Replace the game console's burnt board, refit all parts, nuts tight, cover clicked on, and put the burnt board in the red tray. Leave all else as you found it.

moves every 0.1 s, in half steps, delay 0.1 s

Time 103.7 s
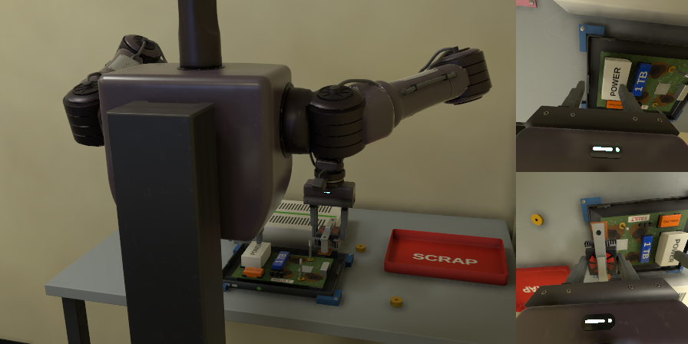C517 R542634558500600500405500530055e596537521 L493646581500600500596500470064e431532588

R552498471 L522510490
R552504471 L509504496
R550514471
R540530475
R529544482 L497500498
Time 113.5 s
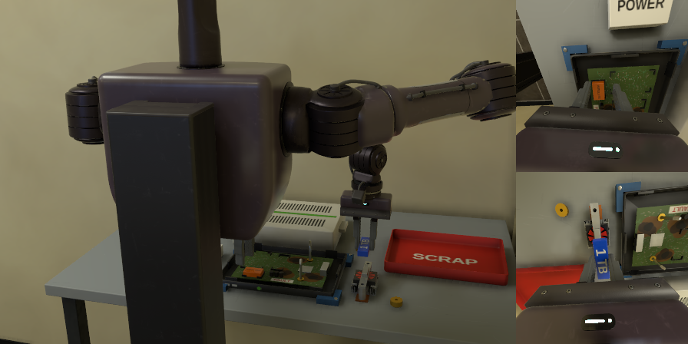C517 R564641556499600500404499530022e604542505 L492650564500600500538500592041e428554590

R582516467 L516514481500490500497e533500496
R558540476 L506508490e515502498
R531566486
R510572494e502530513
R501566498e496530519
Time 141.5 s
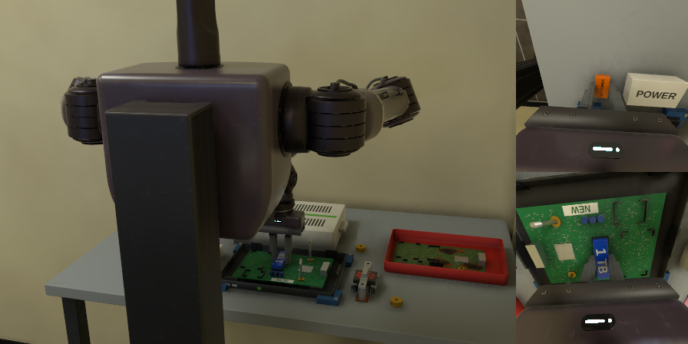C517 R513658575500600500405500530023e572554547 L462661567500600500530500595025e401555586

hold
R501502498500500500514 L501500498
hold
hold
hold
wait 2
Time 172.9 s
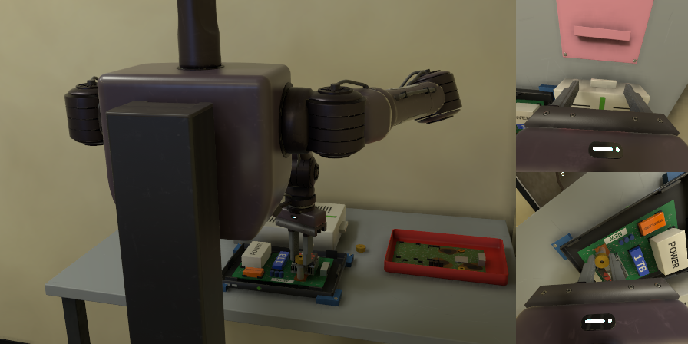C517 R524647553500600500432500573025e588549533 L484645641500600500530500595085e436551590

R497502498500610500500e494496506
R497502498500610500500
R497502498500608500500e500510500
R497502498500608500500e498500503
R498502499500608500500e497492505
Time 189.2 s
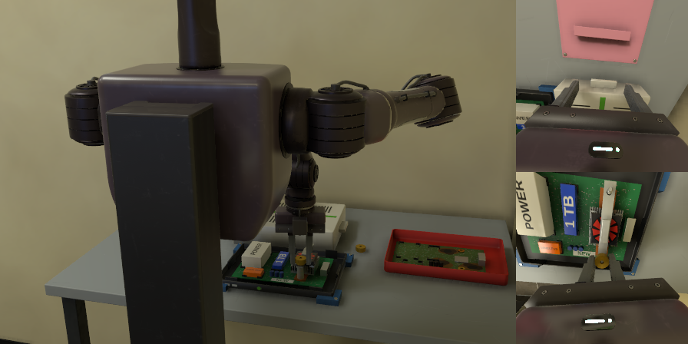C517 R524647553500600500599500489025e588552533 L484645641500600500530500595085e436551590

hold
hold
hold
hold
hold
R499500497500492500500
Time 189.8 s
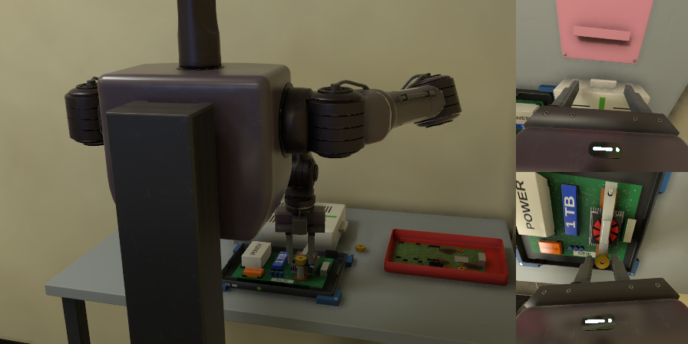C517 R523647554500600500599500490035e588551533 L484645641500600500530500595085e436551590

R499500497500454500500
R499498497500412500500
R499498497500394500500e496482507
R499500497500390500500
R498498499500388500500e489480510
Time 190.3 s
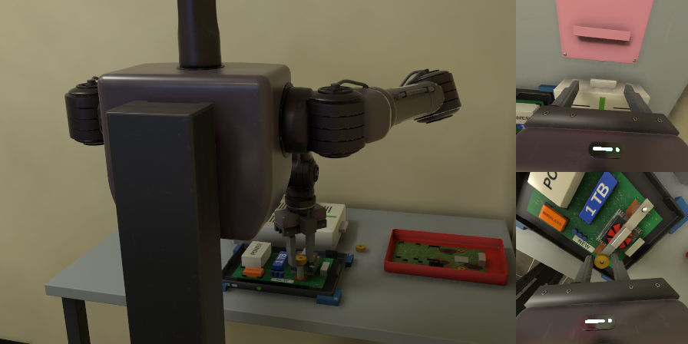C517 R524647554500600500585500552035e588549534 L484645641500600500530500595085e436551590

R499498497500390500500
R499498497500390500500
R499500497500390500500e490478508
R498500499500390500500
R498498499500388500500
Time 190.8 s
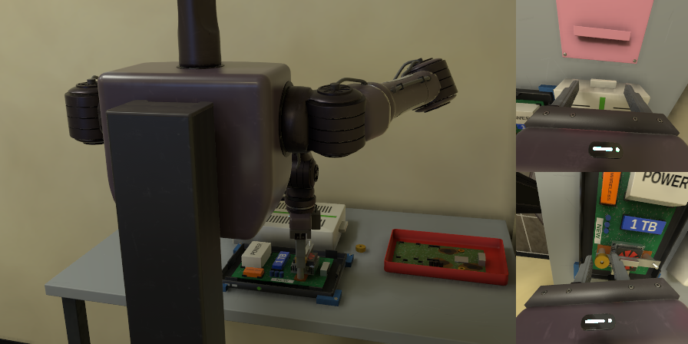C517 R524647553500600500498500600035e586544536 L484645641500600500530500595085e436551590

R499498497500390500500e492480505
R499498497502390501500
R498498499502390501500e487476506
R499498497500390500500
R499500497500388500500
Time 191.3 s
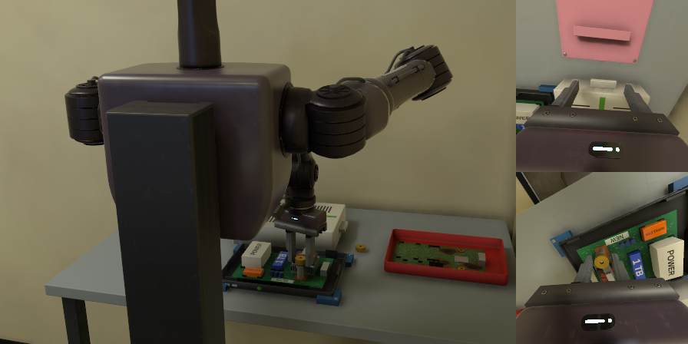C517 R524647553500600500412500548035e583538537 L484645641500600500530500595085e436551590

R498500499500390500500e499498502
R500498500500390500500
R501498498500390500500e500496500
R499498497502390501500e504504498
R497500498502388501500
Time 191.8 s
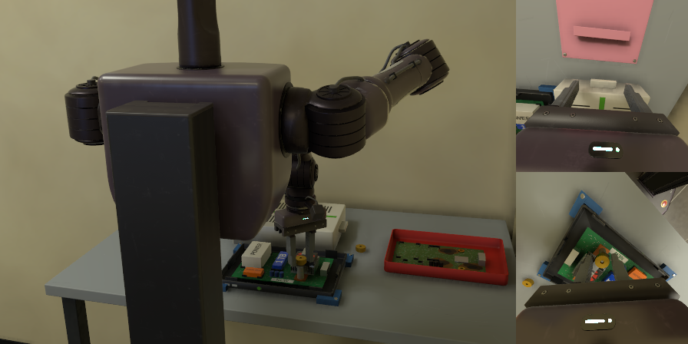C517 R524647553500600500414500448035e582535538 L484645641500600500530500595085e436551590

R498500499500390500500e499502502
R500498500500390500500e500504500
R499498497500388500500
R499498497500390500500e503502499
R499500497500390500500
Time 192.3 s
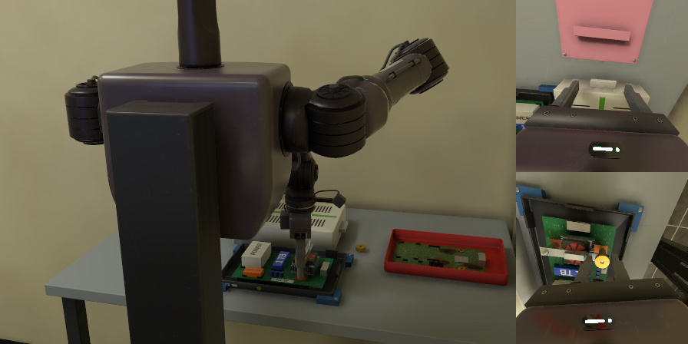C517 R523647553500600500503500400035e581535538 L484645641500600500530500595085e436551590

R499500497500390500500
R498498499500390500500
R499498497500396500500
R498498499500436500500
R499500497500478500500
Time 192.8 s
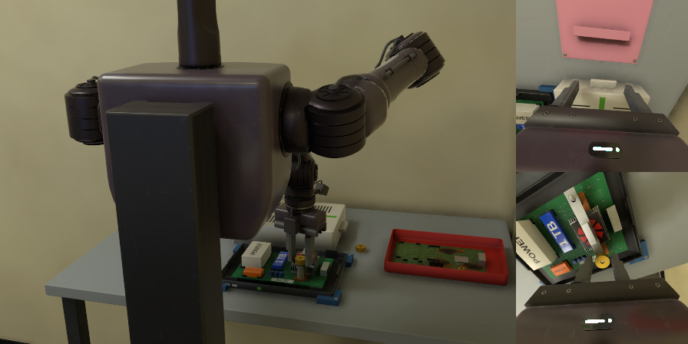C517 R523647553500600500584500446035e579532539 L484645641500600500530500595085e436551590

hold
R501498498500500500484
hold
R498498499
hold
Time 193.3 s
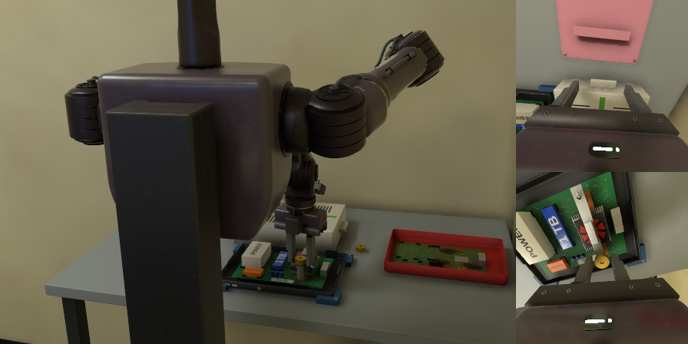C517 R524647553500600500587500450035e579531539 L484645641500600500530500595085e436551590

hold
hold
R498500499502508501500
R498500499500546500500
R498500499500588500500
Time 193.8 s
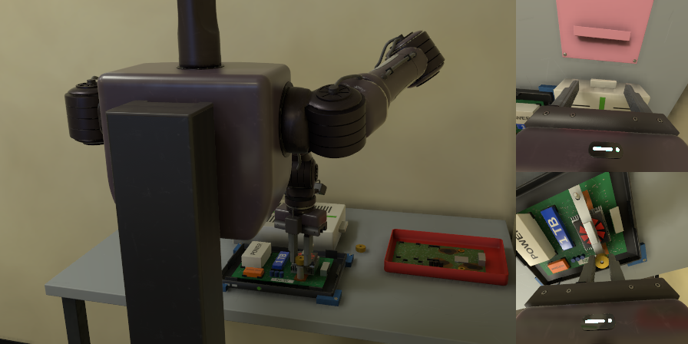C517 R524647553500600500583500444024e579531539 L484645641500600500530500595085e436551590

R498500499500608500500
R498500499500610500500
R498500499500610500500e513520494
R498500499500612500500
R498500499500610500500
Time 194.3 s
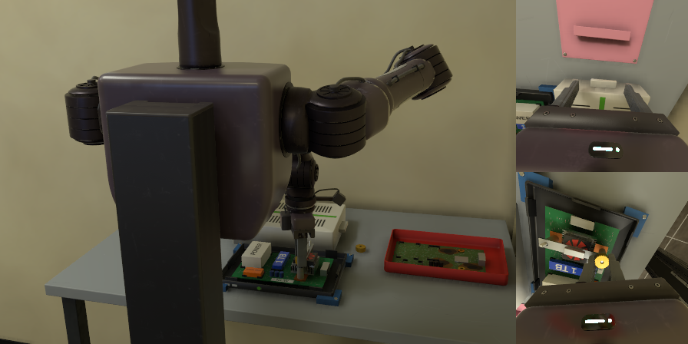C517 R524647553500600500508500400023e583537537 L484645641500600500530500595085e436551590

R498500499500610500500
R498500499500610500500
R498500499501612498500e506518497
R498500499501612498500
R498500499500610500500
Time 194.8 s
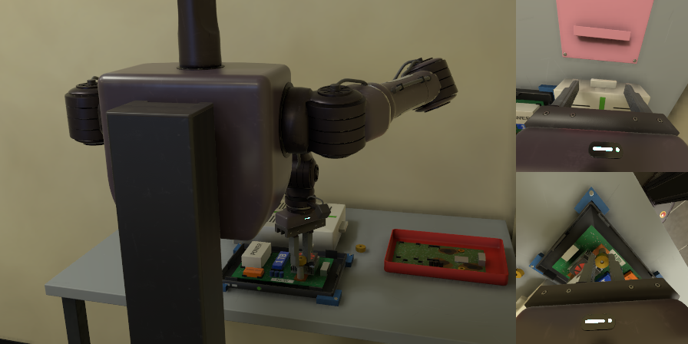C517 R524647553500600500412500453023e586544535 L484645641500600500530500595085e436551590

R499500497500610500500
R499500497500610500500e504516498
R498500499500610500500
R498500499500610500500
R498500499500612500500
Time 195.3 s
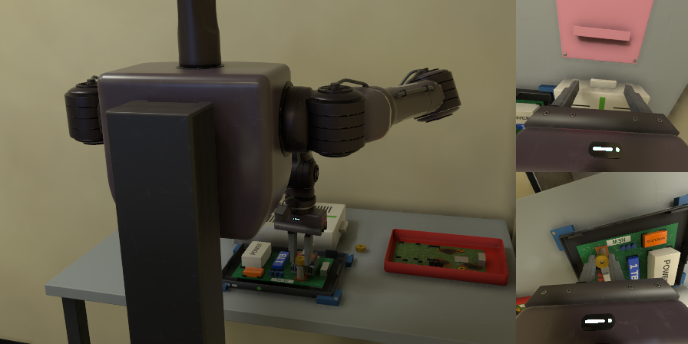C517 R524647553500600500415500552023e588549534 L484645641500600500530500595085e436551590

R498500499500610500500e501498503
R498500499500610500500e494488506
R498500499500610500500
R498500499500610500500e500506500
R498500499500612500500e498496503
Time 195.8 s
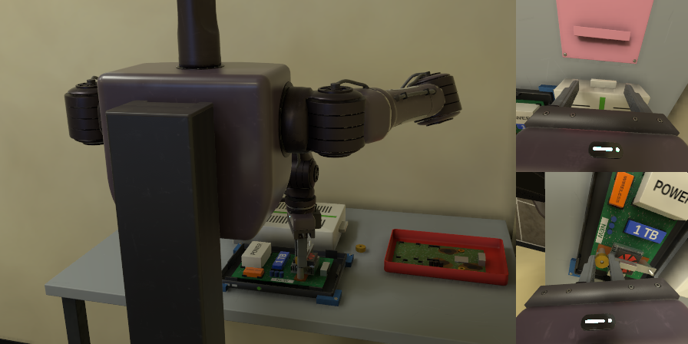C517 R524648553500600500503500600023e588551533 L484645641500600500530500595085e436551590

R498500499500612500500e499500502
R498500499500610500500
R498500499500610500500e499500502
R498500499500610500500e497490505
R498500499500610500500
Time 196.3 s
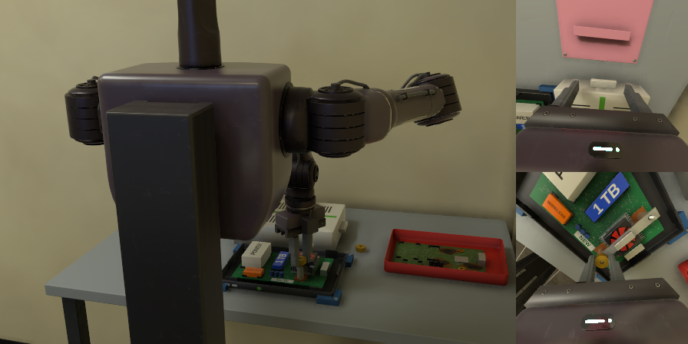C517 R524648553500600500588500548023e588551533 L484645641500600500530500595085e436551590

R498500499500604500500
R498500499500566500500e500506500
hold
hold
hold
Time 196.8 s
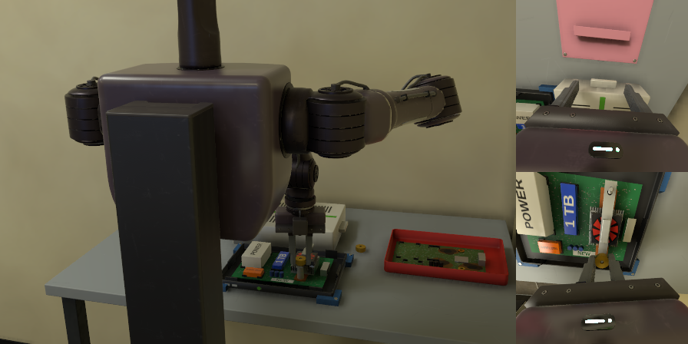C517 R524648553500600500599500490023e588552533 L484645641500600500530500595085e436551590

R498500499500500500511
hold
hold
hold
R499498497500492500500
R499498497500456500500
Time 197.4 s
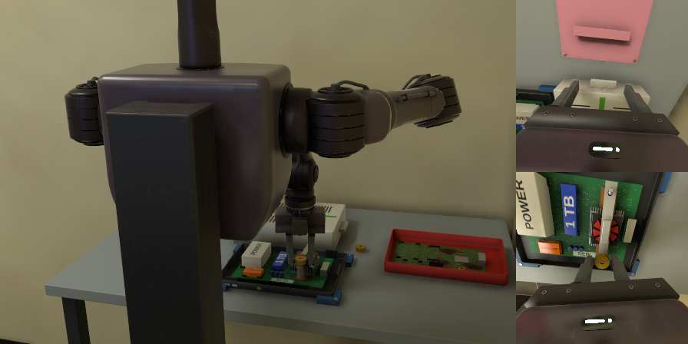C517 R523648554500600500600500490034e588552533 L484645641500600500530500595085e436551590

R499498497500418500500
R499498497500400500500
R499500497500396500500e492480509
R498500499500396500500
R498498499500396500500
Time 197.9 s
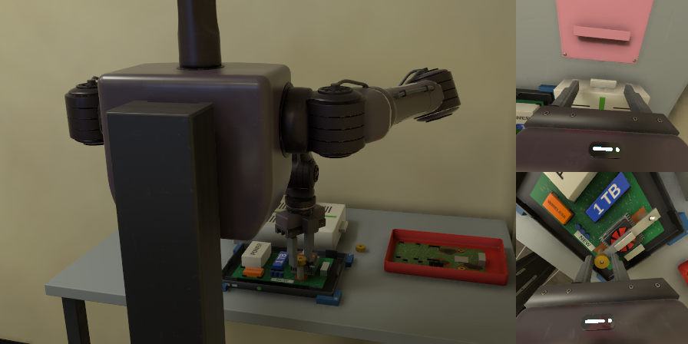C517 R524648553500600500576500565034e587549534 L484645641500600500530500595085e436551590

R499498497500396500500
R499498497500396500500e490478508
R499498497500396500500
R498500499502396501500
R499500497500396500500e495482504
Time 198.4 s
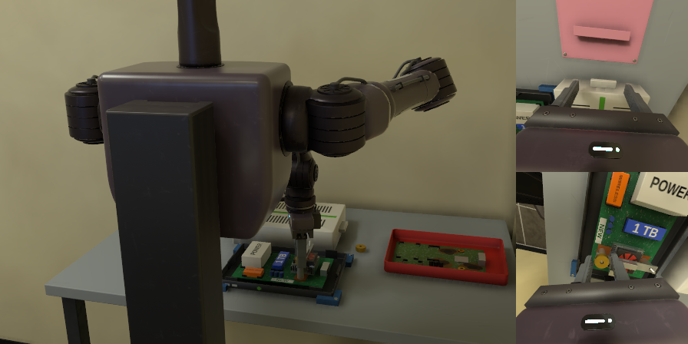C517 R523648553500600500488500599034e586543536 L484645641500600500530500595085e436550590

R499498497500394500500
R499498497500394500500e486478508
R498498499502396501500
R498498499502396501500
R499500497500404500500e486480508
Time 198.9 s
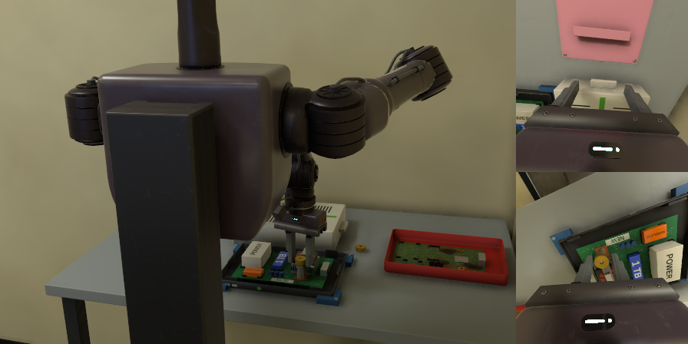C517 R523648553500600500410500544034e583538537 L484645641500600500530500595085e436551590

R499500497500440500500
R500498500500478500500
hold
R498498499500502500481
R499500497
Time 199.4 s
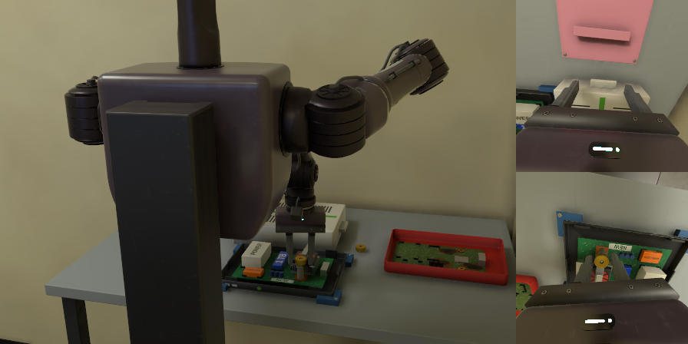C517 R523648553500600500400500508034e582535538 L484645641500600500530500595085e436551590

hold
hold
hold
hold
R498498499500506500491
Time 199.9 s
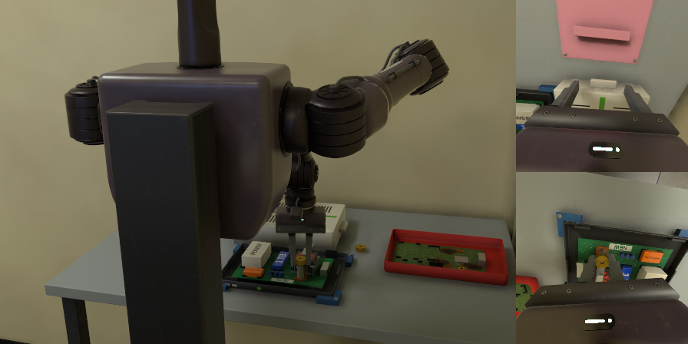C517 R524648553500600500400500509023e582535538 L484645641500600500530500595085e436551590

R498498499500542500500
R498498499500580500500
R498498499501596498500e512520495
R498498499501600498500
R498498499501600498500e506520497
